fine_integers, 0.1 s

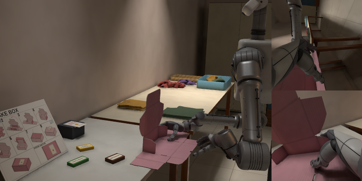R 515 -74 812, 28 84 -46, 94 -15 31, 69, tips 12 10 134, 25 97 135, 7 94 135, -12 90 131. L 284 29 795, 78 -6 -62, 0 100 -10, 104, tips 9 10 133, 25 -112 135, 7 -113 136, -11 -113 131. Base. Camera -41 1653 1429, 38 -90 -19, -92 -40 2
51492,-7428,81159,-16411,-16887,-12944,6927,1197,1007,13367,2470,9717,13501,657,9393,13503,-1152,8975,13110,28415,2899,79525,-530,22432,-1079,10370,877,1003,13284,2467,-11223,13469,667,-11258,13568,-1146,-11318,13148,0,0,0

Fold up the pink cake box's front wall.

51717,-7090,80090,-16404,-17249,-13245,7323,1134,537,13345,2467,9652,13534,653,9331,13542,-1156,8955,13108,27251,2531,78450,-393,22344,-1178,10370,911,1039,13279,2463,-11227,13467,666,-11273,13567,-1143,-11332,13145,-7,6,2
